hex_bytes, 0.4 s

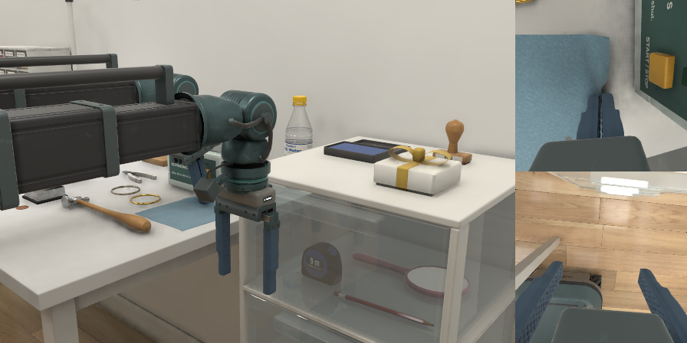R -17 349 710, 0 100 0, 74 0 -67, 80. L -112 340 1059, 18 96 21, 63 -27 73, 2. Camera 1112, 0 26 97, 100 0 0

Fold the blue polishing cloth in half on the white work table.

7FC8008018008008000008187426924FD7C880FFFF
